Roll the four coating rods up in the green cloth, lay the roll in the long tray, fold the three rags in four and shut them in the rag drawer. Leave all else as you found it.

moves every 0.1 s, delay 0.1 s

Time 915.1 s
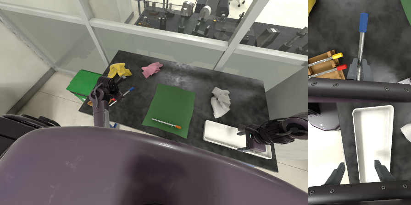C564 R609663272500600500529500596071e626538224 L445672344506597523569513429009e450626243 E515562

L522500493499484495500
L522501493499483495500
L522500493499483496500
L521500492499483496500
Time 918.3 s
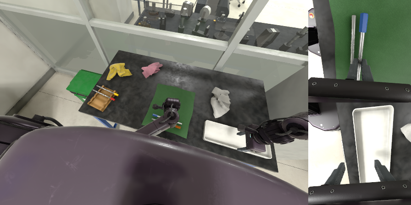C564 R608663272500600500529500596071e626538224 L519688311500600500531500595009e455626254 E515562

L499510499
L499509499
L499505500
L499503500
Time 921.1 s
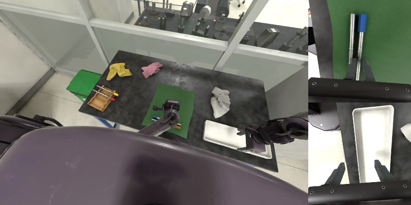C564 R608663272500600500529500596071e626538224 L519690311500600500531500595014e457626253 E515562

L496486500500500499503
L492489502500501499500
L485491505500501500500
L477491508500501500500
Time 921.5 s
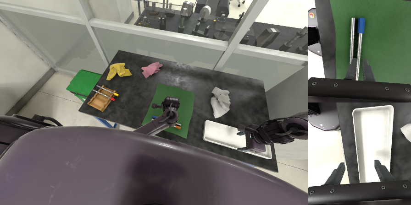C564 R608663272500600500529500596071e626538224 L518684312501600500532500595014e453626256 E515562

L469492512500501500500
L463493514500502500500
L459493516500502500503
L455494518
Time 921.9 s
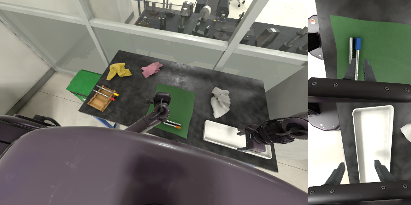C564 R608663272500600500529500596071e626538224 L505681317501600500534500594017e445626255 E515562

L452495519500501500500
L450495520
L450495520500501501503
L451497519500502501500
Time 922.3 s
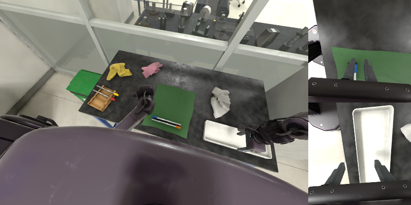C564 R608663272500600500529500596071e626538224 L485678326501600500535500594020e439627252 E515562

L452498520
L455499518500501500500
L457499517500501500500
L457499517
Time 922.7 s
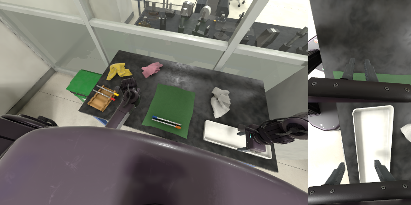C564 R609663272500600500529500596071e626538224 L464677334500600500537500593023e438627251 E515562

L455500518501501500500
L452501519501502500500
L451501520
L450500521500501501500
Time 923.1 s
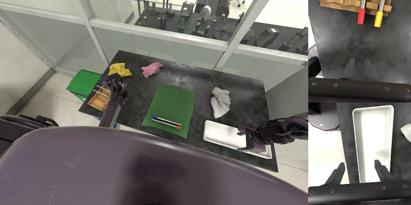C564 R609663272500600500529500596071e626538224 L441678344501600500540500592023e441626257 E515562

L450501520500501501500
L451501519500501500500
L454501519500501500500
L459501517
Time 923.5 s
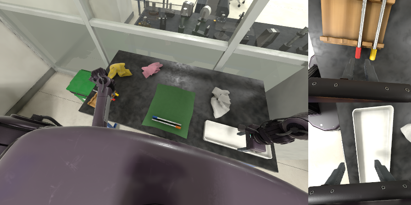C564 R609663272500600500529500596071e627538224 L422678351501600499541500591023e440625265 E515562

L463502514501502501500
L469502511
L477502508500501500500
L486503505500501500500
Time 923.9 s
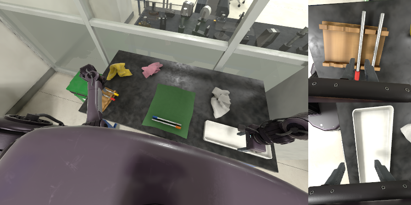C564 R609663272500600500529500596071e627538223 L406679358500600500543500590023e436622274 E515562

L493505503
L497509500
L499513499
L500515499
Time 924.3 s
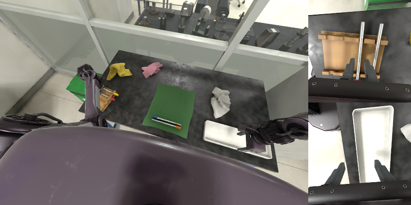C564 R609663272500600500529500596071e627538223 L402682360500600500544500590023e435620278 E515562

L500514500
L500510499
L500506499
hold
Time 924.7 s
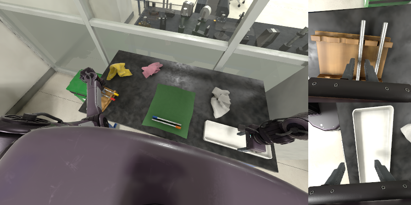C564 R609663272500600500529500596071e627538223 L402688360500600500544500590023e437620279 E515562

hold
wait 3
L500500498
hold
hold
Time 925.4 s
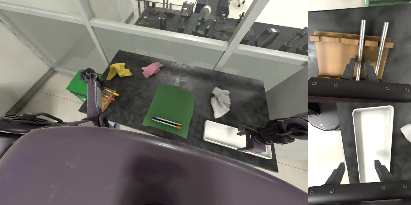C564 R609663272500600500529500596071e627538223 L402689360500600500544500590023e437620279 E515562

hold
L500500499500500500494
hold
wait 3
L499499499500500500494
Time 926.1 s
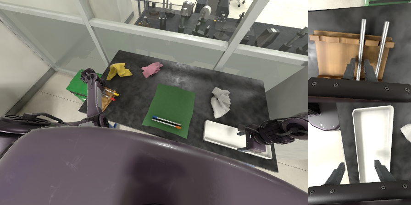C564 R609663272500600500529500596071e627538223 L402689360500600500544500590017e437620279 E515562

hold
L499499499500500500497
hold
L500500500500500500497
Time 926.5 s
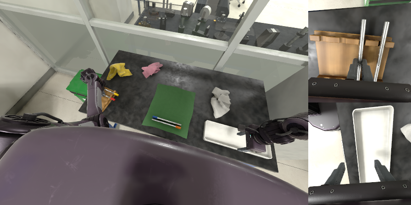C564 R609663272500600500529500596071e627538223 L402689360500600500544500590009e437620278 E515562

hold
hold
hold
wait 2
Le497502496
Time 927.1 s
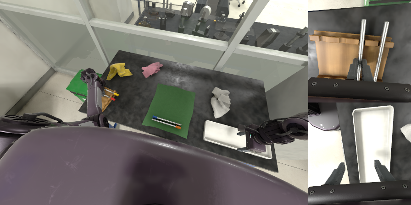C564 R609663272500600500529500596071e627538224 L402689360500600499544501590009e437620279 E515562

hold
Le495501496
L499499499
L498497498
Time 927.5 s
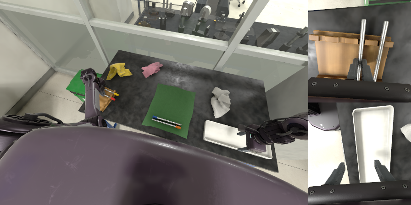C564 R609663272500600500529500596071e627538223 L403689360500600499544501590009e435621277 E515562

L499493499
L500486499
L500482499
L500482499501501500500
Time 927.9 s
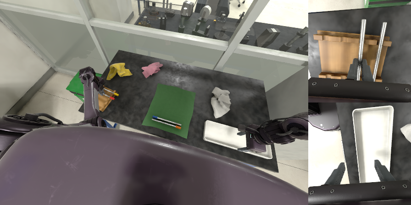C564 R609663272500600500529500596071e627538223 L402685360500600500544500590009e435621276 E515562

L501484499
L506489496500499499500
L514493494
L525495490500499500500
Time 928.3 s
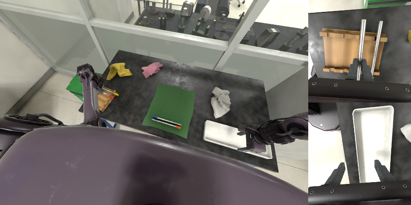C564 R609663272500600500529500596071e627538223 L405679359501600500543500590009e435622274 E515562

L535496486500499500500
L542496483500498500500
L547497481
L549498480500499500500
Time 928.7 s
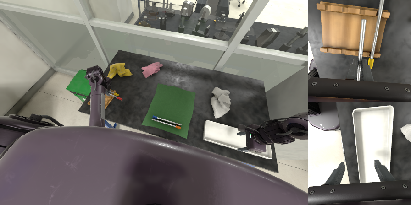C564 R609663272500600500529500596071e627538223 L421677353500600501541499591009e439625266 E515562

L548498481
L545498483500499499500
L542499484500498499500
L540500484e504500488
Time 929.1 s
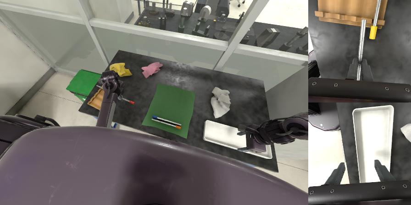C564 R609663272500600500529500596071e626538224 L442677345500600501540499592009e442626256 E515562

L539501484499499500500e503500489
L538501484e501500493
L537502485500498499500e500500495
L537502485
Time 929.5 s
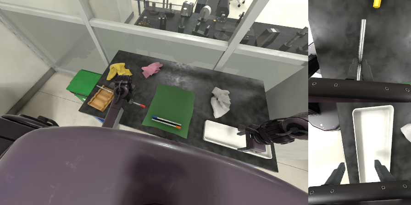C564 R609663272500600500529500596071e626538224 L460678339500600500538500592009e442627250 E515562

L538502485500499499500
L537502485500499500500
L536502485500499500500
L535503486500499499500
